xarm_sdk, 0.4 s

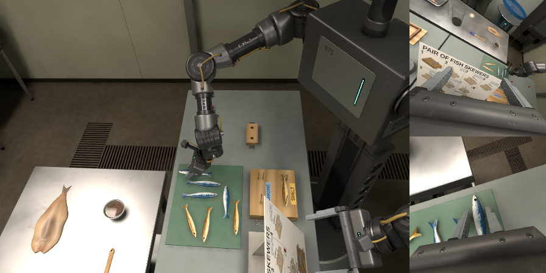R 577 -231 22, 41 -30 -86, -60 -80 0, 35. L 488 350 415, 60 -47 -64, -42 -87 25, 110. Base. Camera 788 520 1164, -24 -59 -77, -88 46 -8
right.set_servo_cartesian([576.6, -231.2, 22.0, -179.8, -30.5, -37.0])
right.set_gripper_position(269)
left.set_servo_cartesian([488.3, 349.7, 415.3, 158.9, -46.5, -10.2])
left.set_gripper_position(850)
base.move(0.0, 0.0, 0.0)

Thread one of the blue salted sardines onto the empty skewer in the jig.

right.set_servo_cartesian([576.0, -232.0, 21.7, -179.8, -30.5, -37.0])
right.set_gripper_position(192)
left.set_servo_cartesian([488.2, 349.8, 415.4, 159.0, -46.5, -10.2])
base.move(0.1, 0.0, 0.0)
